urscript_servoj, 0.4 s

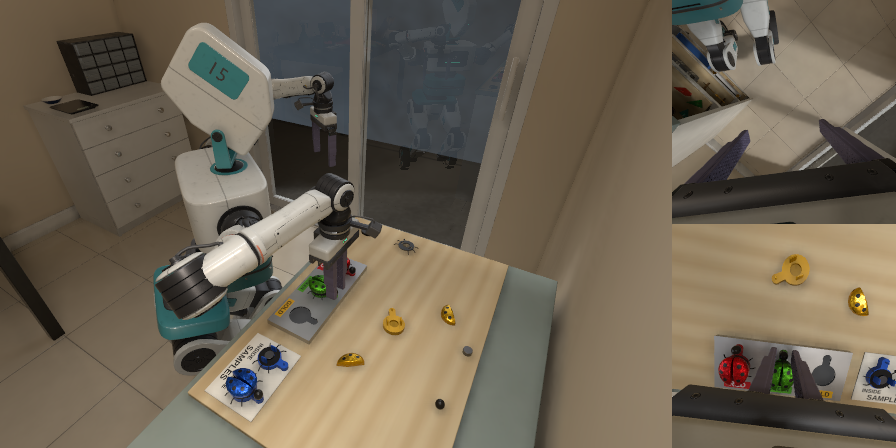R joints 49 128 -22 131 -50 97 77, 205 -402 53, 0 0 -100, -84 -55 0, 27. L joints 126 40 -99 93 -62 103 -126, 440 200 89, 0 0 -100, 0 100 0, 128. Torso joints 104. Base. Camera -49 -956 672, 34 74 -58, 91 -42 -1
servoj([0.8585, 2.2423, -0.3847, 2.2886, -0.8706, 1.6855, 1.3377]) # right
rq_move(201) # right
servoj([2.2012, 0.6970, -1.7358, 1.6219, -1.0753, 1.7895, -2.2018]) # left
rq_move(0) # left
set_torso([0.104])
set_base([0.000, 0.000, 0.0000])

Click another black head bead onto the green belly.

servoj([0.8654, 2.2409, -0.4078, 2.3026, -0.8846, 1.6711, 1.3394]) # right
rq_move(255) # right
set_base([0.000, 0.000, -0.0003])
